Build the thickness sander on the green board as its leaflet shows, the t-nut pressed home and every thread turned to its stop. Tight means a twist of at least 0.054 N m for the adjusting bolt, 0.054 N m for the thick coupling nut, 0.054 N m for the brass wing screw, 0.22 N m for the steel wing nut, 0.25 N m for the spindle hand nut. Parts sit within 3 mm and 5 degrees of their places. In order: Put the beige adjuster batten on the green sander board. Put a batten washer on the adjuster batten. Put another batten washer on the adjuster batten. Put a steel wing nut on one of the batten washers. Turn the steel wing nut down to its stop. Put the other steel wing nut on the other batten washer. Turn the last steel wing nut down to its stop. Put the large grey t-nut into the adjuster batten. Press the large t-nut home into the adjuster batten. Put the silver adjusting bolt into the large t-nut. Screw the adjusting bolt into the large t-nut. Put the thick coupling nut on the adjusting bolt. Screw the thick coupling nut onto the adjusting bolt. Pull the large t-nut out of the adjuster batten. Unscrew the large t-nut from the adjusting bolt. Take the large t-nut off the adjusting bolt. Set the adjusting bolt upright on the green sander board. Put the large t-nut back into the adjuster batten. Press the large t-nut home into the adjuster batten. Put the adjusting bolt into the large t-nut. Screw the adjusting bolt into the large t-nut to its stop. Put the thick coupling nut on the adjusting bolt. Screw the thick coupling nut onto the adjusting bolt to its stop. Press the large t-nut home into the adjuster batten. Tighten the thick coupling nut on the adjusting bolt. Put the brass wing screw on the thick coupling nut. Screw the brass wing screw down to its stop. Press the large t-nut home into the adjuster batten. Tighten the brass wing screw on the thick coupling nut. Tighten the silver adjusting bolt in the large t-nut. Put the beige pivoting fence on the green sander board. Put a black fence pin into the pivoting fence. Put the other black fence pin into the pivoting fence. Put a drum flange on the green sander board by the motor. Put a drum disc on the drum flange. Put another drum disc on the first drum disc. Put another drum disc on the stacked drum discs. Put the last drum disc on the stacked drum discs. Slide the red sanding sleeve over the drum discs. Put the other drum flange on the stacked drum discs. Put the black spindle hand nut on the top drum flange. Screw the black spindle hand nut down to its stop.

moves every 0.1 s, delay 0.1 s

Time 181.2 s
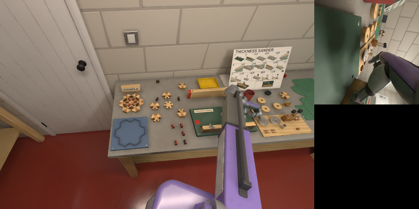C552 R643694366515553417598500518063t519491622i516603619m506537587r491532578l482532571e599657377

Rt486497498
Rt485497498
Rt484496498
hold
R500502490t483496498
R500502493t482496497
R499502497
R499502501t482496496
R499500505t482496496
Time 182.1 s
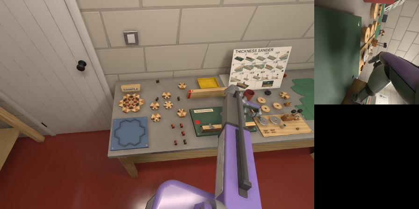C552 R643694366515553417598500518064t517491622i516603619m506537587r491532578l482532571e599657378

R499499508
R498497510
R498494510t495498499
R499491509t511502503
R500492506t514503503
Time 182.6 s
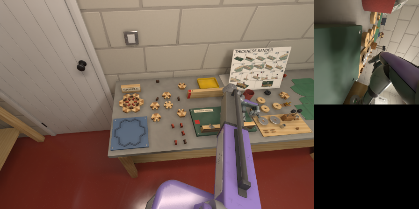C552 R643694371518553417598500521067t500487619i516603619m506537587r491532578l482532571e598658382

R500496502t511502502
Rt505501501
Rt502500500
hold
hold
R500482503
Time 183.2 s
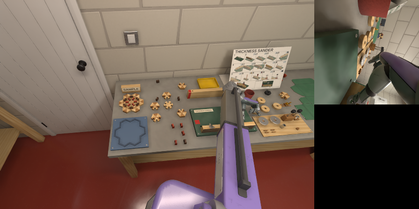C552 R643692373518553417598500521065t514490622i516603619m506537587r491532578l482532571e598656384

R499466508
R498460515
R498468519
R499480515
R500491506
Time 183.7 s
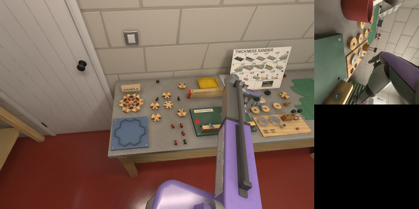C552 R642679378518553417598500521065t515490622i516603619m506537587r491532578l482532571e598645389

hold
hold
hold
B501497500
B506488500
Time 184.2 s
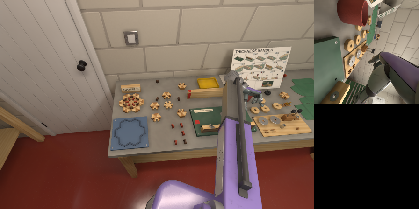C552 R642677380518553417598500521065t515490622i516603619m506537587r491532578l482532571e598643390

B512475500
B518462500
B523453500
B526446500
B527444500
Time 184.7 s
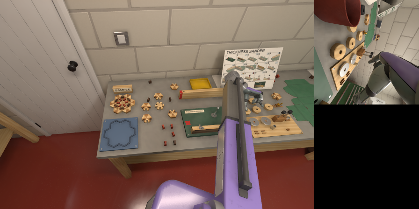C552 R643677380518553417598500521065t515490622i516603619m506537587r491532578l482532571e595643390

B526446499
B523451499
B519460500
B514471500
B507485500
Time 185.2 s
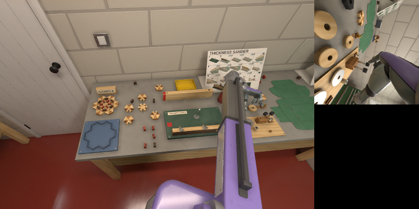C552 R642677380518553417598500521065t515490622i516603619m506537587r491532578l482532571e595643390

hold
hold
hold
hold
hold
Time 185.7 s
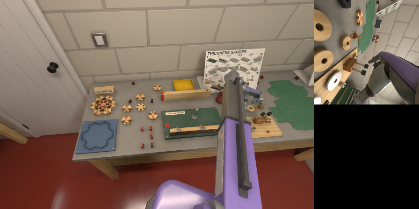C552 R642677380518553417598500521065t515490622i516603619m506537587r491532578l482532571e598643390

hold
R502492497508497507500t501502500
R506485495517493514500t501505500i500496501
R512478492524490518500t500508500i499493502
R516476491526490520500t500510500i500491502
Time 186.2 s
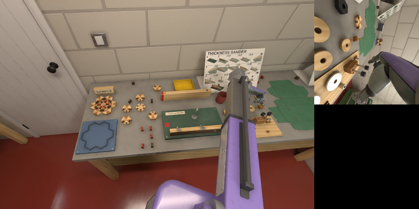C552 R644674380516566426596508528060t515493622i516601619m506537587r491532578l482532571e600636385

R520476490526490521500t500511500i500493502
R523479489526489521500t500511500i500493502
R526484487526489521500t500511500i500494501
R528488487527489521500t500509500i500493501
R530492487527490521500t500507500i500491501
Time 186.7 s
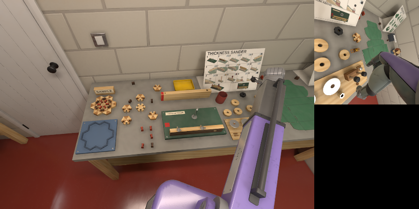C552 R653665376497593464583523551038t515510622i515589622m506537587r491532578l482532571e618613359

R530497487527490521500t500505500i500490501
R531503487526490520500t500504500i500489500
R531509487526490520500t500504500i500489500
R531515487525490520500t500505500i500491500
R529520488524491519500t500506500i500496500
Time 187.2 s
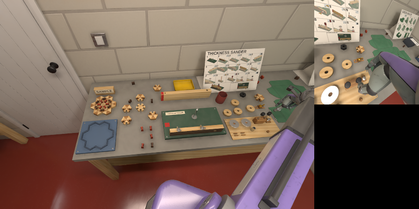C552 R667667372466594503563521575022t515518622i516573623m506537587r491532578l482532571e647614333

R526526489523491519500t500506500i500498500
R524531490523492518500t500499499i500495499m500500499r500500499l501500500
R521537492522492517500t499499500i499500500m500499500
R517541494520492516500t499502500m500499500
R509543497514494512500t500506500i500498500
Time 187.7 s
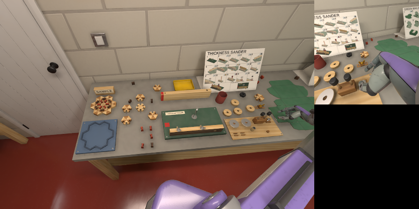C552 R678681369438573528546505589016t515521622i515569623m506536587r491532578l482532570e674638317

R502539499508497506500t501513497i502488498m500499497r500499496l501500497
R498524500t500501500i500501500m500501500r500499500l500500501
R498509500r500500501
hold
hold
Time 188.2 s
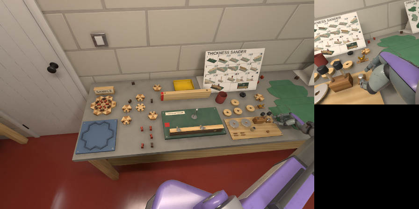C552 R679694368431564532542500591011t515526622i515569623m506536586r491531578l482532570e682658314

hold
R497502501500499501500
R494505503500498501500r500500499
R492507504
R492507504500498500500
R492506503
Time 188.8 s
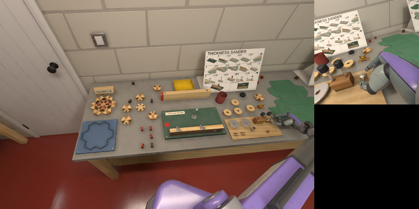C552 R677695369430564531541500591013t515525622i515570623m506537587r491532578l482532571e682660316

R494505503
R496502501
hold
hold
hold
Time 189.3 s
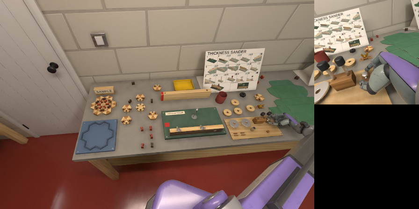C552 R674698371429564530539500592013t515525622i515570623m506537587r491532578l482532571e680662317

Rt500503500i500497500
Rt500505500i500495500
R499499500i500495499
Rt500504500i500495499
Rt500504500i500497500
Rt500504500i500501500
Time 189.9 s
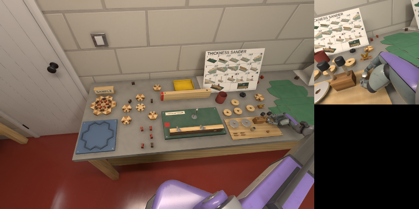C552 R674698371429564530539500592005t515530622i516564622m506537587r491532578l482532571e680662317

Rt500504500i500501500
Rt500504500i500498500
Rt500504500i500498500
Rt500500499i500502500
Rt501507497i501496499m500499498r500499498l501500499
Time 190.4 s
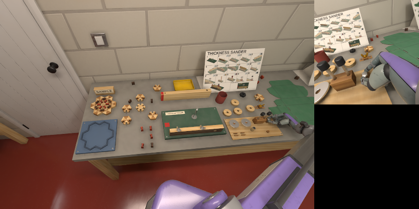C552 R674698371429564530539500592001t515535622i515565623m506537587r491532578l482532571e680662317

Rt502513495i502488497m500498496r500499496l502499497
Rt502516494i503484496m500498496l502499496
Ri502485496m500498496r500499496l502499496
Rm500498496r500499496l502499496
Rm500499496r500499496l501499496
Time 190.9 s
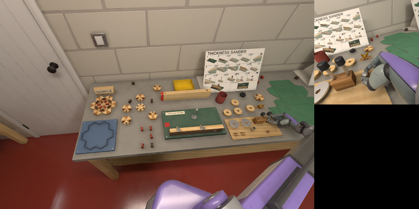C552 R674698371429564530539500592000t515537621i516564622m506534582r492530574l483530566e680662317

Rm500499496r500499496l501499496
Rm500499496r500499496l501500497
Rm500499496r500499496l501500498
Rm501499496r500499496l501501498
R500496499m501499496r500499496
R500493499m500499496r500499496l500501499
R500490500
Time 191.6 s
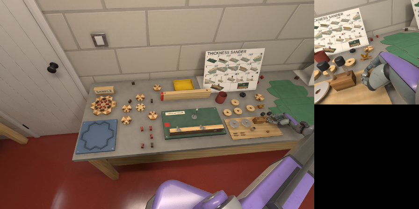C552 R674698371429564530539500592000t515537621i516564622m507532574r492528568l484530559e680661317

R500486499m500500497r500500497l500501499
R502476493501501498500
R502466484502502496500
R496459474503503495500
R486458468502504496500r500501498
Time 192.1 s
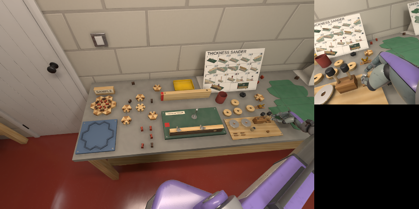C552 R675688368431565532541498591000t515537621i516564622m507532570r492528565l483531557e679653314

R472464468500502498500
R460472473496500500500
R451485482490497503500
R445494490484495506500
R442500496478494508500
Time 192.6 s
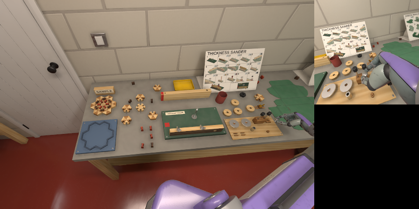C552 R661673355434569531543501590000t515537621i516564622m507532570r493529564l483531557e662637302

R442502497475494507500
R443504497471495506500
R443505496468496505500
R446504497466498502500
R449503498465500499500
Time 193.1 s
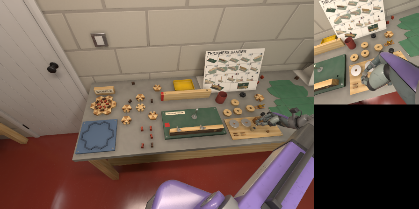C552 R632674351425566495534544583000t515537621i516564622m507532570r493529564l483531557e642629313

R455502501465502495500
R461501503465503492500
R466499507466504489500
R470497511468506485500
R473496517470507481500
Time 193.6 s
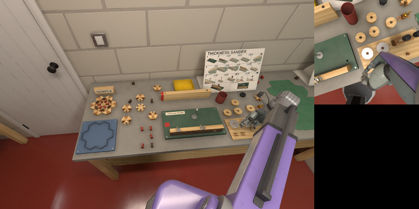C552 R610675350429559461543579544000t515537621i516564622m507532570r493529564l483531557e620623335

R474498521473506480500
R468505524479501484500
R462514525486496491500
R462525525490493497500
R467533523492493501500
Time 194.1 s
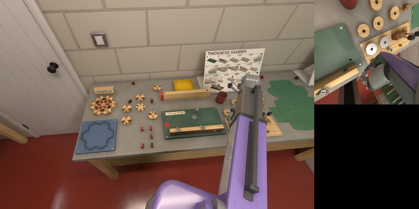C552 R595677360443557441566575509000t515537621i516564622m507532570r493529564l483531557e597624361

R479534514494495502500
R490528504495497502500
R497516498
hold
hold
